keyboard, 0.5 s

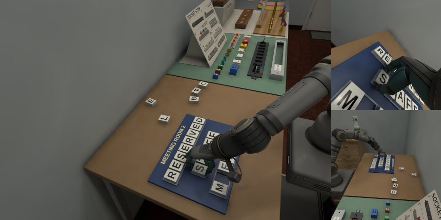R 71 529 338, 1 100 3, -90 0 45, 35, tips 12 16 104, 18 63 105, 3 63 105. Base. Camera 556, -4 65 76, 100 6 0

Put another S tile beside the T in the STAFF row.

> r3 z13 thumb -1 -16 1 index 0 12 0 middle 0 8 0
